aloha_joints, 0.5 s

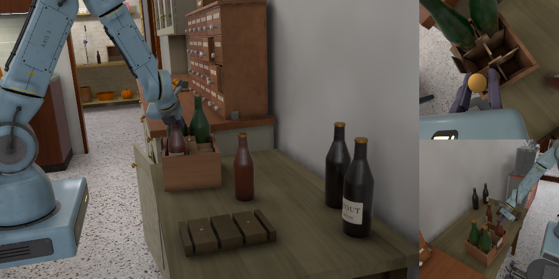R joints -17 23 2 131 99 32 30, 481 232 207, 35 60 -72, 86 -51 0, 27. Torso joints 505. Base. Camera 347 -888 467, 19 94 -27, 98 -21 -6
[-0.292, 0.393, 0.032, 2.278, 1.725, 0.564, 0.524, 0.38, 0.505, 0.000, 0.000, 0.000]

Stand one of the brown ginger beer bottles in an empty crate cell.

[-0.306, 0.439, 0.015, 2.292, 1.810, 0.596, 0.410, 0.01, 0.505, 0.000, 0.000, 0.000]
